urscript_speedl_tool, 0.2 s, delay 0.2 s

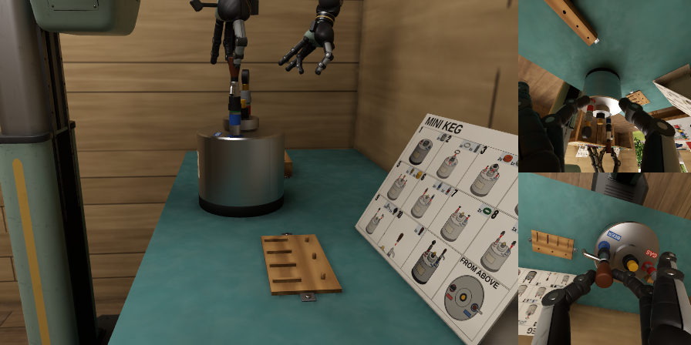R -58 12 976, -1 100 0, -39 0 92, 19, tips 0 -20 144, 23 86 142, 0 17 146, -23 83 143. L 157 41 1298, -29 89 -34, 76 0 -65, 42, tips 0 31 145, 23 -102 129, 0 -29 147, -23 -101 131. Base. Camera 388, 0 28 96, 100 0 0

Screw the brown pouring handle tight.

speedl(in_tool([-0.001, 0.000, 0.004, 0.00, -0.03, 0.13]), a=5) # right
rq_move(246) # right
set_thumb([0.000, 0.000, 0.000]) # right
set_index([0.000, 0.000, 0.000]) # right
set_middle([0.000, 0.000, 0.000]) # right
set_ring([0.000, 0.000, 0.000]) # right
speedl(in_tool([0.000, 0.000, 0.000, 0.00, 0.00, 0.00]), a=5) # left
rq_move(169) # left
set_thumb([0.000, 0.000, 0.000]) # left
set_index([0.000, 0.000, 0.000]) # left
set_middle([0.000, 0.000, 0.000]) # left
set_ring([0.000, 0.000, 0.000]) # left
set_base([0.000, 0.000, 0.00])
